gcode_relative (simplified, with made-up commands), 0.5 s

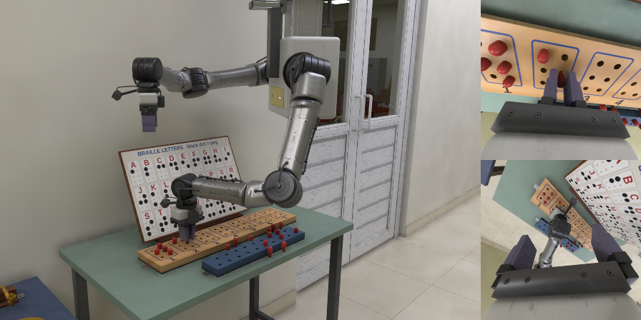R 540 178 396, 0 0 -100, 0 -100 0, 94. L 433 202 28, 0 0 -100, -82 -57 0, 14. Base. Camera 457 1499 581, -15 -96 -22, -99 15 1

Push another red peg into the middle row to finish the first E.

T2 G91 G1 X0.3 Y1.0 Z-12.2 A0.0 B0.0 C0.0 S0.3
